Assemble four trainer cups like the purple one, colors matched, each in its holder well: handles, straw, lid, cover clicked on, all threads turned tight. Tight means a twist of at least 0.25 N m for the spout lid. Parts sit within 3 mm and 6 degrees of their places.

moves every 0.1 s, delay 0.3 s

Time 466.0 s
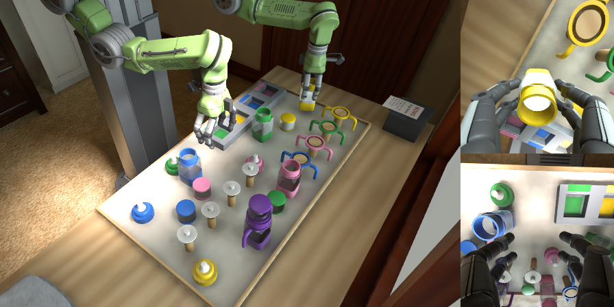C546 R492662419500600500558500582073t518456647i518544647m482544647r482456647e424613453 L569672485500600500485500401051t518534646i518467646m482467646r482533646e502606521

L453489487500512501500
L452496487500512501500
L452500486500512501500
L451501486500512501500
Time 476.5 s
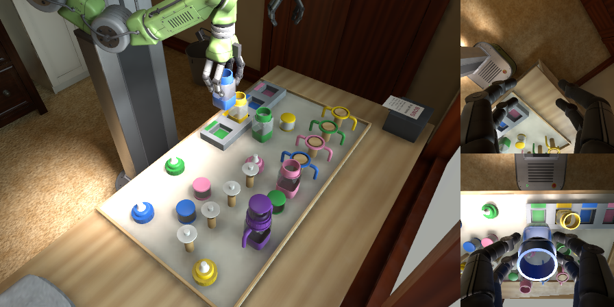C546 R500639450499600499561501579051t518467646i518534646m482533646r482466646e429603457 L555645562500600500599500515066t518541646i518459646m482459646r482541646e485604539

R525504543
R524511541
R523519538
R519528533501501499500
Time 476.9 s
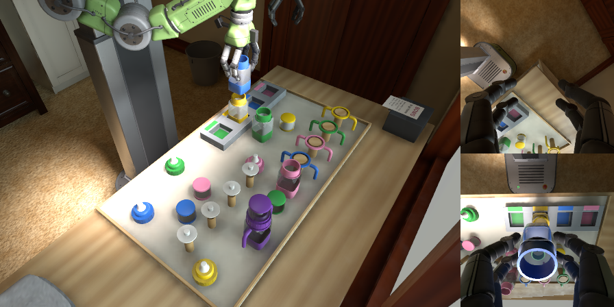C546 R511639467499600499561501579051t518467646i518534646m482533646r482466646e438603460 L555645562500600500599500515066t518541646i518459646m482459646r482541646e485603539

R515536526
R510538517
R505535509
R501528503
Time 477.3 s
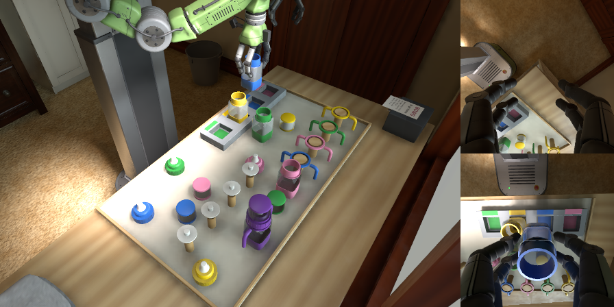C546 R521650483499600499562502579051t518467646i518534646m482533646r482466646e449608466 L555645562500600500599500515066t518541646i518459646m482459646r482541646e484603539

R500522500
R500514499
R499507499
hold
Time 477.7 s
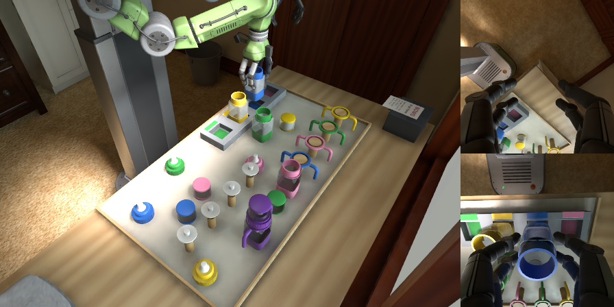C546 R523664487499600499562501579051t518467646i518534646m482533646r482466646e450613468 L555645562500600500599500515066t518541646i518459646m482459646r482541646e484603539

hold
R498500500
hold
R499501500
R499506499500499500500
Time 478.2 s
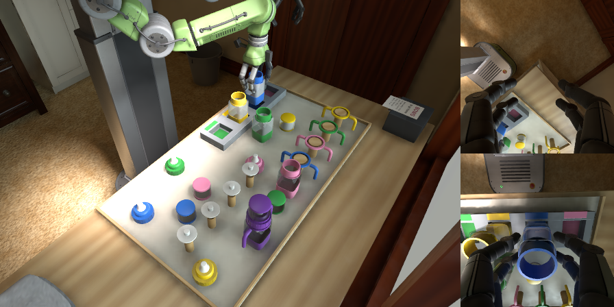C546 R523667487500600500562500579051t518467646i518534646m482533646r482466646e449614468 L555645562500600500599500515066t518541646i518459646m482459646r482541646e484603539

R499512499500498500500
R499514499
R499513500
R499509500
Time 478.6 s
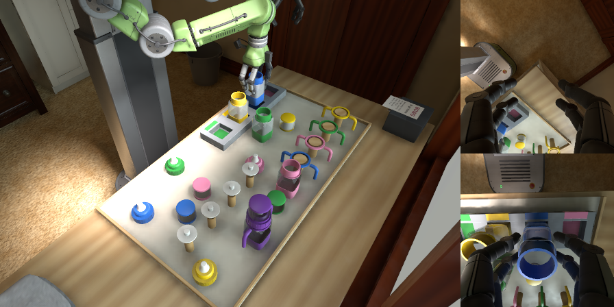C546 R523668487500600500561501579051t518467646i518534646m482533646r482466646e449614468 L555645562500600500599500515066t518541646i518459646m482459646r482541646e484603539

R499505500
R499503500
hold
hold
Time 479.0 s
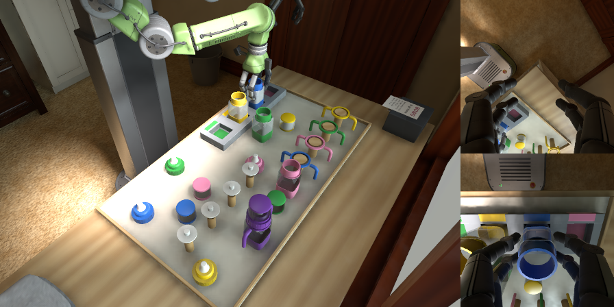C546 R523674486500600500560501580051t518467646i518534646m482533646r482466646e449615468 L555645562500600500599500515066t518541646i518459646m482459646r482541646e484603539

Rt500508499i500488498m500488498r500512498
Rt500503500i500496500m500496500r500504500
Rt500499500i500501500m500501500r500499500
Rt500499500i500501500m500501500r500499500
Rt500498500i500502500m500502500r500499500
Rt500498500i500502500m500502500r500498500
R498499500t500495500i500505500m500506500r500495500
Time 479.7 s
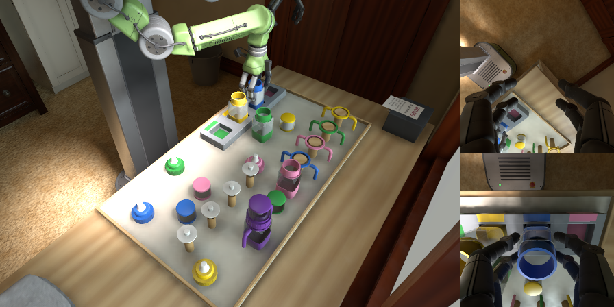C546 R524675487500600500560500580055t518464647i518536647m482535647r482464647e449615468 L555645562500600500599500515066t518541646i518459646m482459646r482541646e484603539

R498496500t500492500i500508500m500509500r500492500
R499487500i500507500r500493500
R499476499
R500466493500497500500
R502460486500493500500
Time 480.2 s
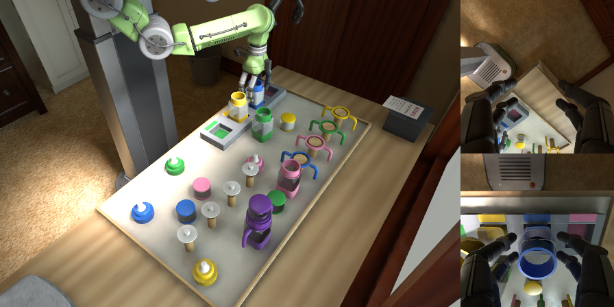C546 R523674487500600500560501580067t518458647i518541647m482542647r482458647e449615468 L555645562500600500599500515066t518541646i518459646m482459646r482541646e484603539

R504462476500488500500
R506469468500484500500
R507477464500482501500
R507484463499481501500
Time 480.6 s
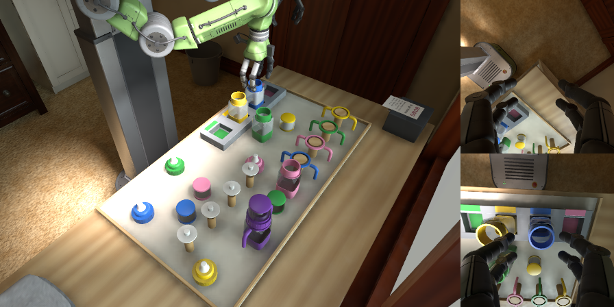C546 R524658482501600500554500584072t518456647i518544647m482544647r482456647e450613467 L555645562500600500599500515066t518541646i518459646m482459646r482541646e484603539

R507488463499481500500
R506491464500482500500
R506493464500482500500
R506495464499481500500
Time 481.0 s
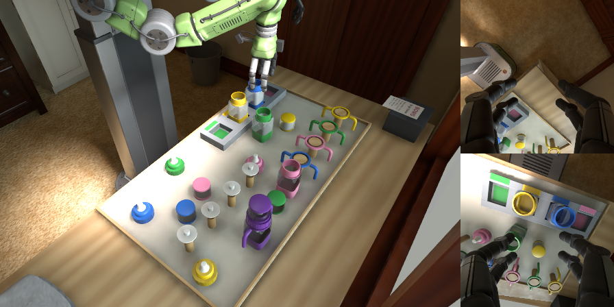C546 R528649467500600500529500596072t518456647i518544647m482544647r482456647e453608462 L555645562500600500599500515066t518541646i518459646m482459646r482541646e484603539

R506497464499481500500
R507497464500482499500
R507498463500482499500
R506499464499482500500
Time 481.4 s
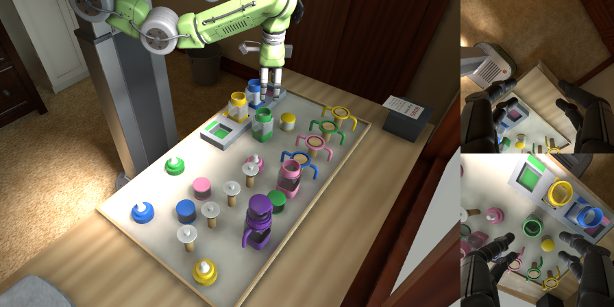C546 R531647449500600500498500600072t518456647i518544647m482544647r482456647e457604455 L555645562500600500599500515066t518541646i518459646m482459646r482541646e484603539

R506499464499482500500
R506499464499481499500
R506499464500481499500
R506499464500482500500
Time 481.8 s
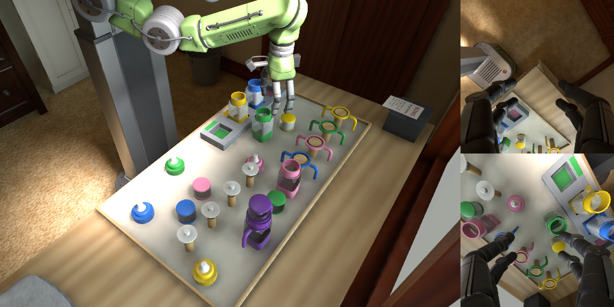C546 R534647434500600500474500596072t518456647i518544647m482544647r482456647e460601450 L555645562500600500599500515066t518541646i518459646m482459646r482541646e484603539

R507499464499482500500
R507499464499482499500
R506498464500482499500
R506498464500482499500
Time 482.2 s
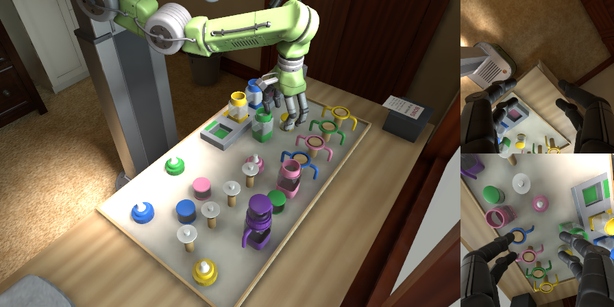C546 R538647416499600500444499583072t518456647i518544647m482544647r482456647e466595441 L555645562500600500599500515066t518541646i518459646m482459646r482541646e484603539

R505499468499484499500
R504499473499487499500
R503499479499490500500
R502499485500492500500
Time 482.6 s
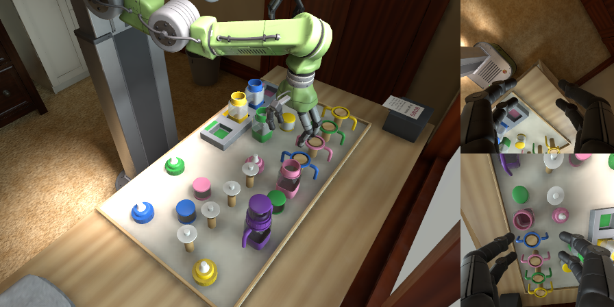C546 R541647401500600500424500565072t518456647i518544647m482544647r482456647e471589432 L555645562500600500599500515066t518541646i518459646m482459646r482541646e484603539

R500499491500495499500
R499499496
R499499498499499500500
hold
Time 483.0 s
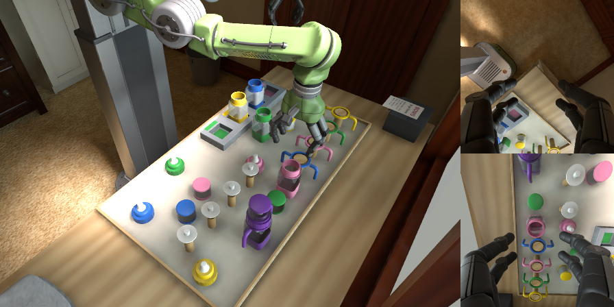C546 R542647394499600500417499556072t518456647i518544647m482544647r482456647e473585429 L555645562500600500599500515066t518541646i518459646m482459646r482541646e484603539

hold
hold
R498502501 L499501500
R498508501e500508500 L499508500e502508500
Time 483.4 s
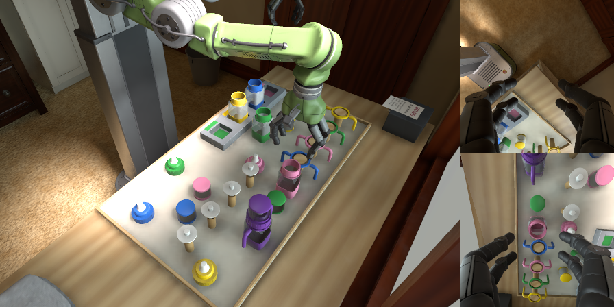C546 R543646393500600500416500555072t518456647i518544647m482544647r482456647e473585428 L555645562500600500599500515066t518541646i518459646m482459646r482541646e484603539

R499516500e500515499 L498516500e501516500
R499522500e501519499 L498522500e501522500
R499523500e500520499 L499523500e501523500
R499522500e500521499 L499522500e501522500
R498519500e500521499 L499519500e502520500
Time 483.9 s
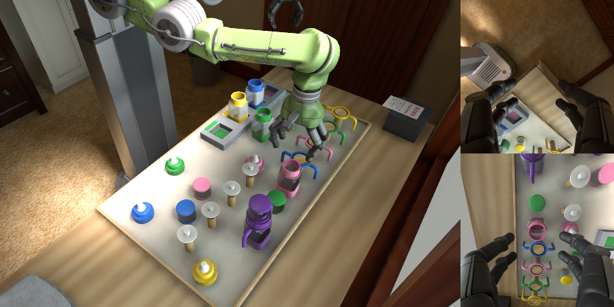C546 R543652393500600500416500555072t518456647i518544647m482544647r482456647e473590428 L555650562500600500599500515066t518541646i518459646m482459646r482541646e484609539

R498512500e500518499 L499513500e502516501
R498505500 Le503509501
hold
hold
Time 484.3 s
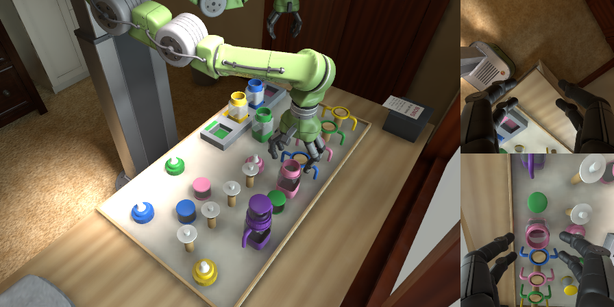C546 R543661393500600500416500555072t518456647i518544647m482544647r482456647e473598428 L555659562500600500599500515066t518541646i518459646m482459646r482541646e484617539

hold
hold
R499507499501502499500
R499515499501503499500
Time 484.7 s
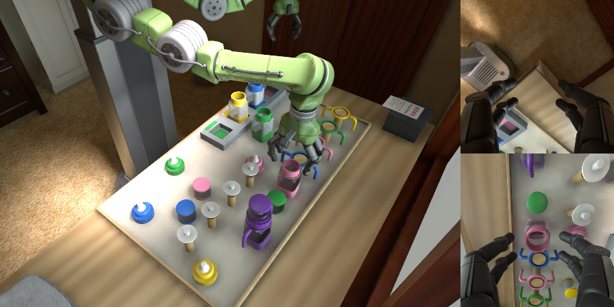C546 R542662393500600500416500555072t518456647i518544647m482544647r482456647e473601428 L555661562500600500599500515066t518541646i518459646m482459646r482541646e485619539

R498520500
R498522500
R499520500
R499516500
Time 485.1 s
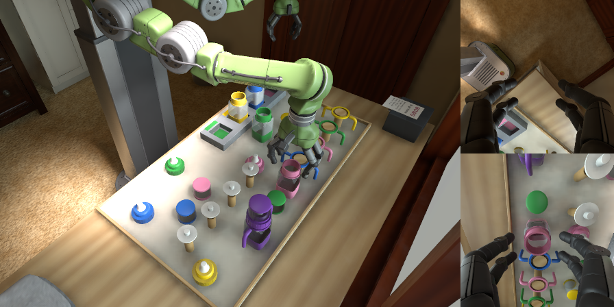C546 R543666393500600500418500557072t518456647i518544647m482544647r482456647e473601428 L555661562500600500599500515066t518541646i518459646m482459646r482541646e485619539

R499511500
R498506500
R498503500
hold
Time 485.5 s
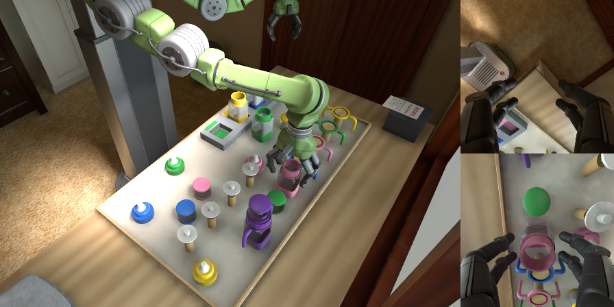C546 R543675393500600501418500557072t518456647i518544647m482544647r482456647e474603427 L555661562500600500599500515066t518541646i518459646m482459646r482541646e485619539

R499500500
hold
hold
hold
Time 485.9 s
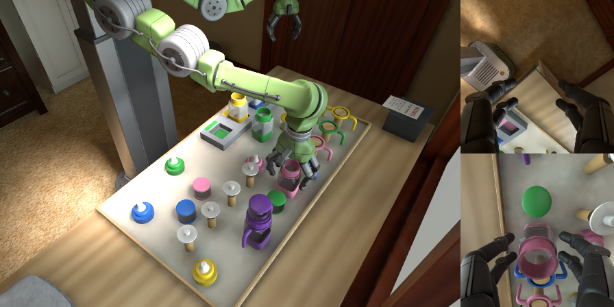C546 R543677393500600500418500557072t518456647i518544647m482544647r482456647e474603427 L555661562500600500599500515066t518541646i518459646m482459646r482541646e485619539

Rt500506500i500494500m500494500r500506500
Rt500511500i500489500m500489500r500511500
Rt500512500i500488500m500488500r500512500
Rt500512500i500488500m500488500r500512500
Rt500501500i500498500m500498500r500502500
Rt500505498i500491498m500491498r500507498
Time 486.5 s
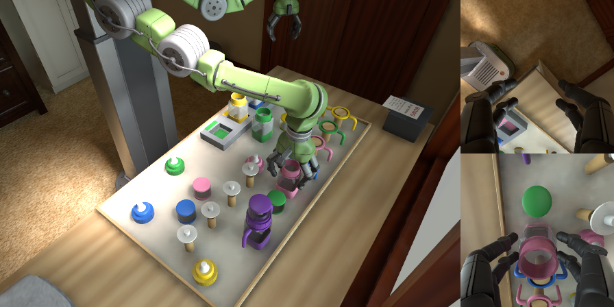C546 R543677393500600500418500557054t518465647i518535647m482536647r482465647e474603427 L555661562500600500599500515066t518541646i518459646m482459646r482541646e485619539

Rt500510497i500484496m500484496r500513496
Rt500512497i500483496m500483496r500516496
R498493500
R498482501m500485497r500515497 L498499500
R498470504
R498460508
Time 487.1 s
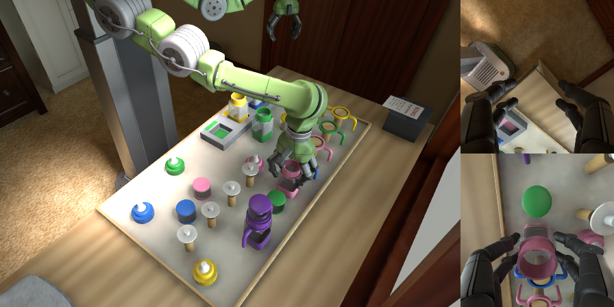C546 R543677393500600500418500557051t518466646i518533646m482534646r482467646e474603427 L555661562500600500599500515066t518541646i518459646m482459646r482541646e485619539

R498457516
R498457526500501501500
R497462535
R497468542
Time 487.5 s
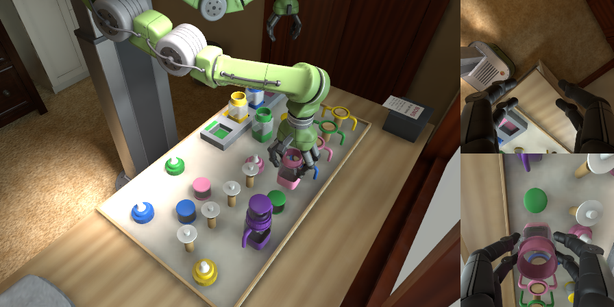C546 R542665395501600500418501557051t518466646i518533646m482534646r482467646e472603429 L555661562500600500599500515066t518541646i518459646m482459646r482541646e484619539

R497475547
R497481550
R496486551500501500500
R496490552
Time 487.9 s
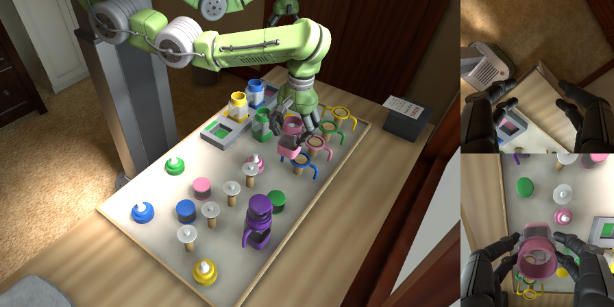C546 R542649409501600500418501558051t518466646i518533646m482534646r482467646e471602436 L555661562500600500599500515066t518541646i518459646m482459646r482541646e484619539

R496493553501501501500
R496496554e496495523 Le500501500
R497498553
R497499553501501500500
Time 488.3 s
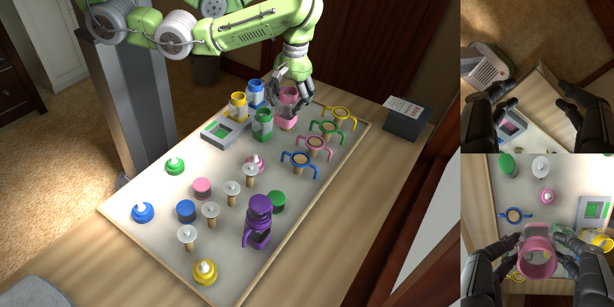C546 R541642434501600499419501559051t518466646i518533646m482534646r482467646e468602449 L555661562500600500599500515066t518541646i518459646m482459646r482541646e484619539

R496499553
R496499552
R496500552500501500500
R496501552
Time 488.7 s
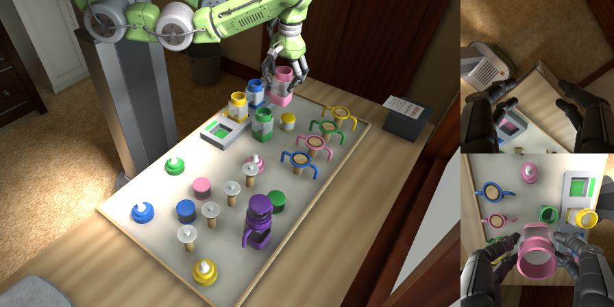C546 R540641458500600500420500560051t518466646i518533646m482534646r482467646e466602459 L555661562500600500599500515066t518541646i518459646m482459646r482541646e484619539

R496505552
R497510551501501500500
R497518547
R497527542
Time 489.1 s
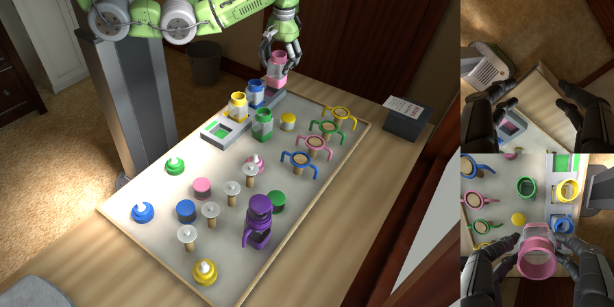C546 R539642481500600499420501561051t518466646i518533646m482534646r482467646e467603470 L555661562500600500599500515066t518541646i518459646m482459646r482541646e484619539

R497532532
R497535520
R498532510
R499525503
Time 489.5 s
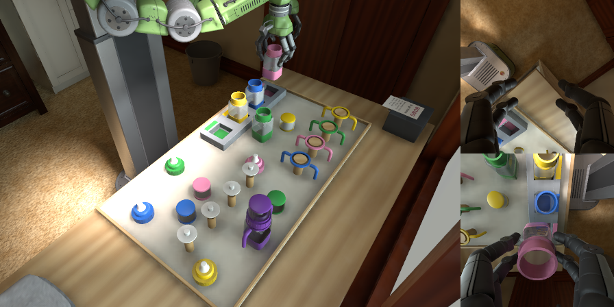C546 R539652501499600499421500561051t518466646i518533646m482534646r482467646e468608478 L555661563500600500599500515066t518541646i518459646m482459646r482541646e484619539

R499517499
R499510499
R499504499
hold
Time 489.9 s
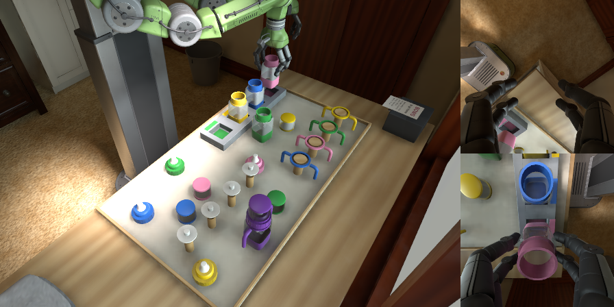C546 R538664506500600500421500561051t518466646i518533646m482534646r482467646e467612479 L555661562500600500599500515066t518541646i518459646m482459646r482541646e484619539

hold
hold
hold
hold
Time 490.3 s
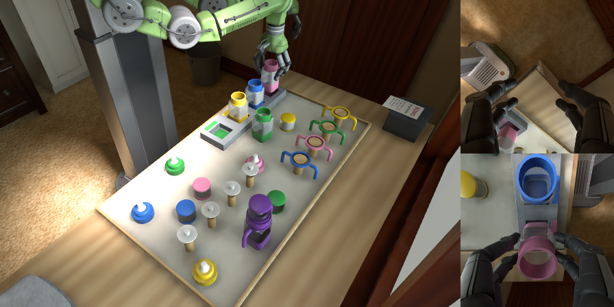C546 R539667505500600500421500561051t518466646i518533646m482534646r482467646e466613478 L555661562500600500599500515066t518541646i518459646m482459646r482541646e484619539

R498499500
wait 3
R498506499500502500500
R498513499500503500500
R498515500
R499512500
R499509500
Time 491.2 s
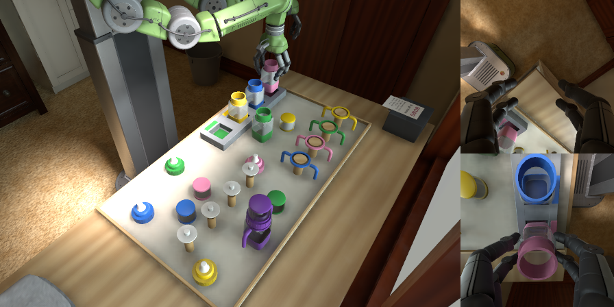C546 R538669505500600500422500563051t518466646i518533646m482534646r482467646e466614478 L555661562500600500599500515066t518541646i518459646m482459646r482541646e484619539

R499506500
R498503500
hold
R499500499
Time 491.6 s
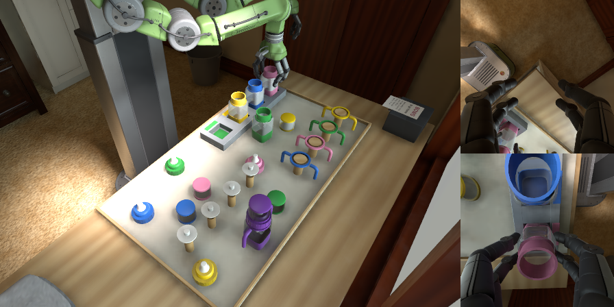C546 R538674505500600500423500563051t518466646i518533646m482534646r482467646e466615478 L555661562500600500599500515066t518541646i518459646m482459646r482541646e484619539

hold
hold
hold
R499499500t500506499i500492499m500492499r500507499
R499498500t500499500i500499500m500499500r500501500
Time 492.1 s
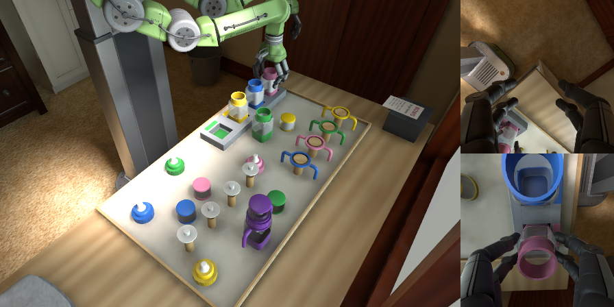C546 R538675505500600500423500563051t518466646i518534646m482534646r482467646e466615478 L555661562500600500599500515066t518541646i518459646m482459646r482541646e484619539

Ri500501500m500501500r500499500
Rt500499500i500502500m500501500r500499500
R498499500t500498500i500502500m500502500r500498500
Rt500497500i500502500m500503500r500497500
Rt500492500i500508500m500508500r500492500
R499497500i500508500r500492500
R499488499t500495500
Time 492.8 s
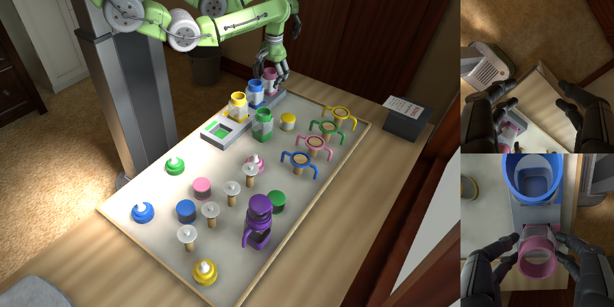C546 R538675505500600500423500563057t518463646i518536647m482537647r482464646e466615478 L555661562500600500599500515066t518541646i518459646m482459646r482541646e484619539

R498477497
R497467493500501500500
R496462488m500501500
R495463477500502500500
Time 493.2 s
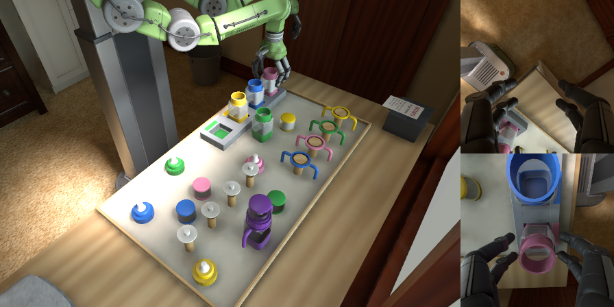C546 R538670505500600500423500563071t518456646i518544647m482544647r482456646e466614478 L555661562500600500599500515066t518541646i518459646m482459646r482541646e484619539

R493470465500503500500
R492482457500504501500
R491494452499504501500
R490501450499504501500
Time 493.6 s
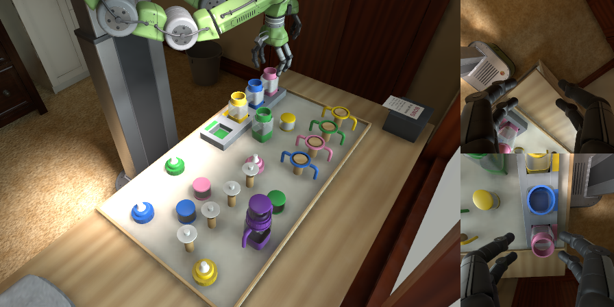C546 R536654495501600501425501566072t518456646i518544647m482544647r482456646e464612473 L555661563500600500599500515066t518541646i518459646m482459646r482541646e484619539

R490505450500504501500
R491509451500504500500
R491511453499504500500
R491512459499503501500
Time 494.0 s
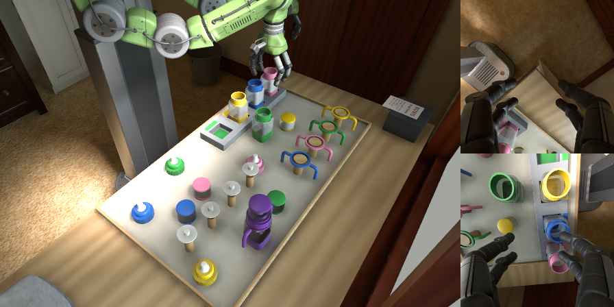C546 R533654474500600501429500570072t518456646i518544647m482544647r482456646e459614464 L555661562500600500599500515066t518541646i518459646m482459646r482541646e485619539

R493512466499503500500
R494511474
R496508481500501500500
R497505488500501500500
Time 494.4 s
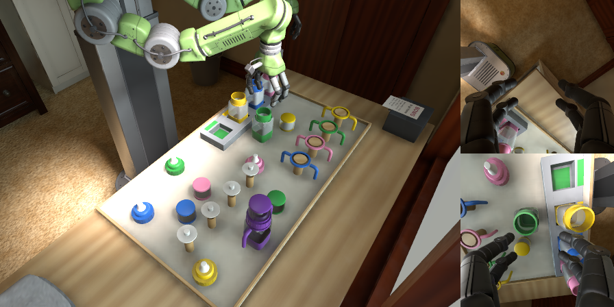C546 R529659455500600500433500574072t518456646i518544647m482544647r482456646e455618457 L555661562500600500599500515066t518541646i518459646m482459646r482541646e485619539

R497503494
R498501498
hold
hold
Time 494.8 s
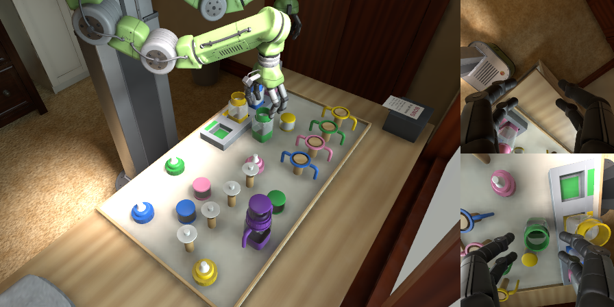C546 R528662450500600501434500575072t518456646i518544647m482544647r482456646e454619455 L555661562500600500599500515066t518541646i518459646m482459646r482541646e485619539

R499507500
R499515500500501500500
R499520500
R499522500
R498520500
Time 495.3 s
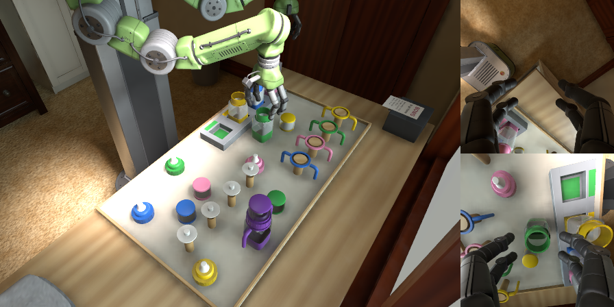C546 R528664450500600500433500575072t518456646i518544647m482544647r482456646e453620455 L555661562500600500599500515066t518541646i518459646m482459646r482541646e485619539

R498515500
R499510500
R499506500
R499504500
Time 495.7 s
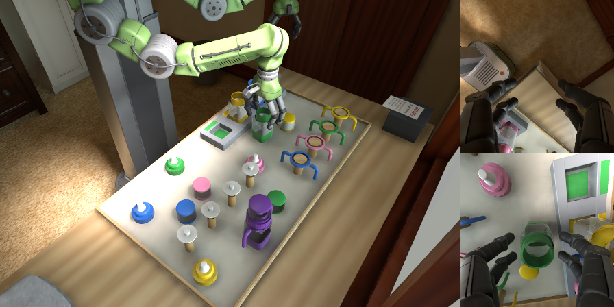C546 R528673450500600500434500575072t518456646i518544647m482544647r482456646e452623455 L555661562500600500599500515066t518541646i518459646m482459646r482541646e485619539

hold
hold
hold
Rt500506500i500494500m500494500r500506500 Lt500498500i500503500m500503500r500497500
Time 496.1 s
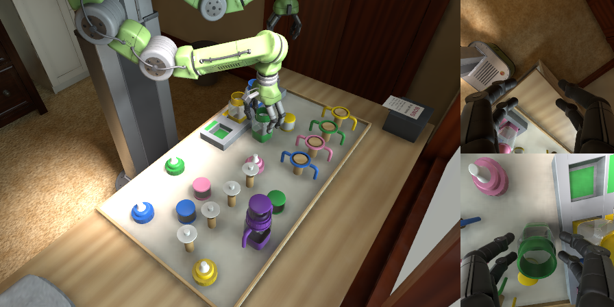C546 R528677450500600500434500575072t518456646i518544647m482544647r482456646e452624455 L555661562500600500599500515066t518541646i518459646m482459646r482541646e485619539

Rt500511500i500489500m500489500r500511500 Lt500494499i500509499m500509499r500491499
Rt500512500i500488500m500488500r500512500 Lt500498500i500503500m500503500r500497500
Rt500512500i500488500m500488500r500512500 Li500499500m500499500r500501500
Rt500501500i500497500m500497500r500502500
Rt500505498i500491498m500491498r500508498
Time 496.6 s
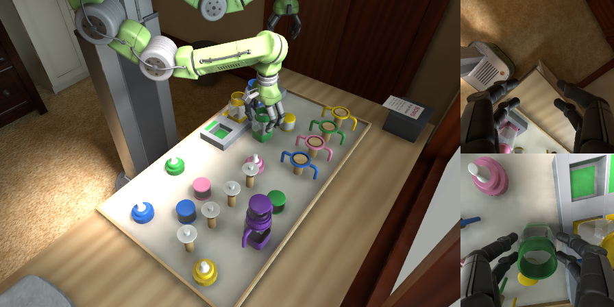C546 R528677450500600500434500575054t518465647i518535647m482536647r482465646e452624455 L555661562500600500599500515057t518537646i518464646m482464646r482535646e485619539

Rt500510497i500484496m500484496r500514496
Rt500512497i500483496m500483496r500516496
R497494500 L501499494500498500500
R494483500500499500500m500485497 L505499485500496500500
R491471499500498500500 L509499474500494500500
R487462499500498500500 L513499464500493500500
